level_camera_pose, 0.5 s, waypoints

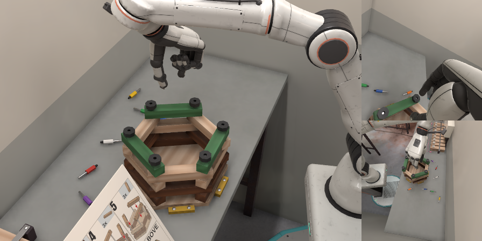R -21 688 975, -2 100 0, 70 1 71, 26, tips 20 33 176, 22 100 178, 9 61 104, -14 57 90, -31 56 83. Base. Camera 969, 0 65 76, 100 0 0
R495672494498600500570501571026t500500500i500500500m500500500r500500500l500500500 B500500500

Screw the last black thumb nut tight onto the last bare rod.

R496674493499600500570500571025t501500500i500499500m500500501r500500503l501499501
